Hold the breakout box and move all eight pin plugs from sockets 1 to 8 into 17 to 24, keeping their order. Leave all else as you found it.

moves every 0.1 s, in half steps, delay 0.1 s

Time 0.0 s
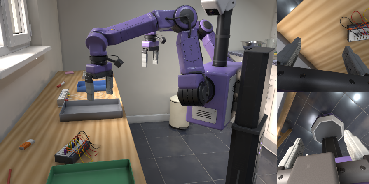C517 R517559571500600500559500581094e594512603 L463572471500600500441500419094e543499487

hold
L496502493500498500500e491502505
L486506481500494500500e478508514
L473514463500490500500e458514521
L459522445500484500500e438520520
L448534426500480500500e422522502
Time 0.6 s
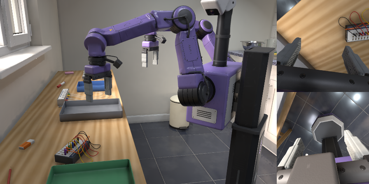C517 R517559571500600500559500581094e594512603 L461573469500600500443500418094e541499489

L437544411499476501500
L432558402499474501500
L428568398499472501500
L430576402499472501500
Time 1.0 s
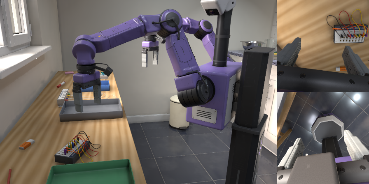C517 R517559571500600500559500581094e594512603 L452579456500600500454500411094e527503487

L435578408499474501500
L445572423499478501500
L457560436499484501500e437540465
L472542456500488503500e457530479
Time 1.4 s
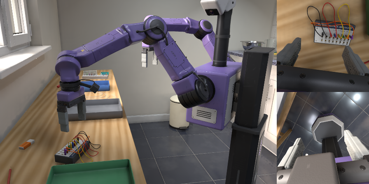C517 R517559570500600500559500581094e594512603 L442591442501600500467501406094e512510478

L484524476e478518490
hold
hold
hold
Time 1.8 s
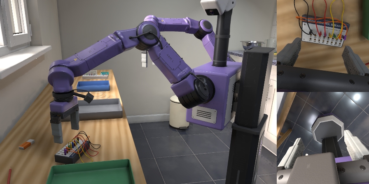C517 R517559570500600500559500581094e594512603 L438597436500600500472500404094e507514475

hold
L497514500
L494530502
L494546502
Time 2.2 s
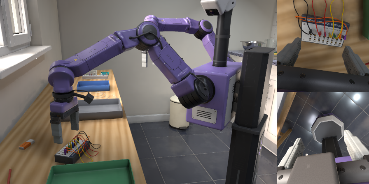C517 R517559571500600500559500581094e594512602 L438598436500600500472500404094e507514475

L496552501
L499548499
L501538499
L500528500
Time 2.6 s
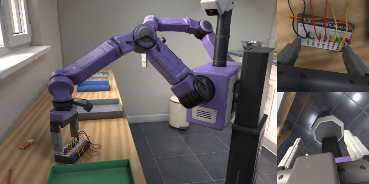C517 R517559571500600500559500581094e594512602 L437605436500600500472500404094e504516475

L500520503
L504512510500508500500
L510510520500516500500
L516510536500530500500
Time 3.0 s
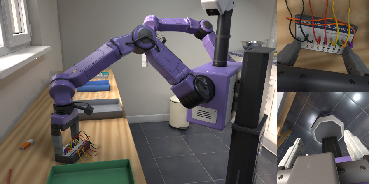C517 R517559571500600500559500581094e594512602 L438608437500600500470500405094e503517475

L522510550499542499500
L532510563499554499500
L537510572499562499500e536472532
L541510576500566500500e541472531
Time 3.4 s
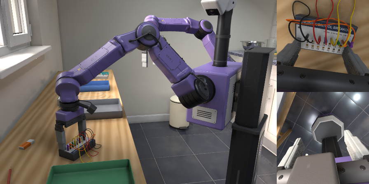C517 R517559571500600500559500581094e594512602 L441608445500600500449500414094e507514477

L542510578500570500500
L543510579500570500500
L543510576500570500500
L543510576500570500500
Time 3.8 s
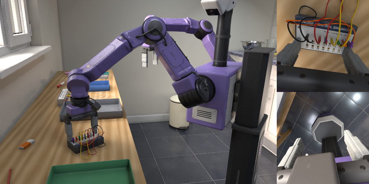C517 R517559571500600500559500581094e594512602 L448608457500600500421500439094e513509481

L545510575500570500500
L545510575500570500500
L546510574500570500500e542480511
L545510572500568500500
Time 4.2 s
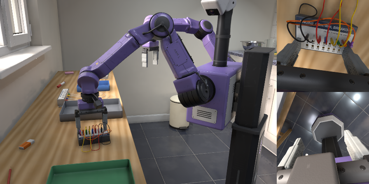C517 R517559571500600500559500581094e594512602 L454608469500600500404500473094e521505483

L547510571500570500500
L545510569500570500500
L547510568500568500500
L543510564500564500500
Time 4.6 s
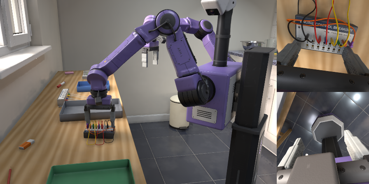C517 R517559571500600500559500581094e594512602 L461608480500600500401500511094e527502483

L539510556500558500500
L533510546500548500500
L525510534500536500500
L517504522500522500500
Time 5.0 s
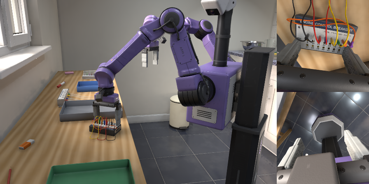C517 R517559571500600500559500581094e594512602 L467608488500600499409500540094e532500482

L509498513501512499500
L504482504
L501464501e524492500
L500440500e540492515
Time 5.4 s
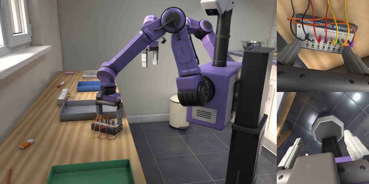C517 R517559571500600500559500581094e594512603 L469607490500600500412500547094e534500481

L501426501e550494538
L501424501e551500551
L500432503e544502552
L499454501500500500500e527504537
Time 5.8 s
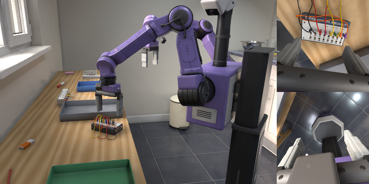C517 R517559571500600500559500581094e594512602 L469595490500600500412500547094e541499485

L500476500
hold
hold
hold
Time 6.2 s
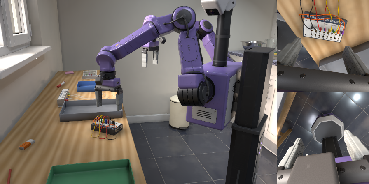C517 R517559570500600500559500581094e594512602 L469591490500600500412500547094e544499490

R493498483493500504500 L497496500497492497500
R484498464485498508500 L494490500495480491500
R469496434474498513500 L489484499490464485500
R456498411466496516500 L484480500486452481500
R443502390458496521500 L482478500480440478500
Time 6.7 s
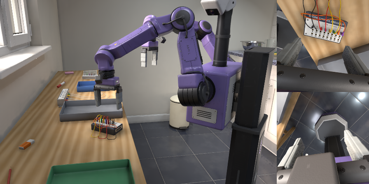C517 R515559566497600494558507581094e593513603 L468590490504600498408504539094e542500492

R436508373450496525500 L477478501475432474500e438534544
R432514363444496528500e451552517 L476480500469426474500e429540544
R431520358443496529500e448558517 L474484501465426475500e424544541
R429530357441496530500e444566515 L474490501462426478500e423548534
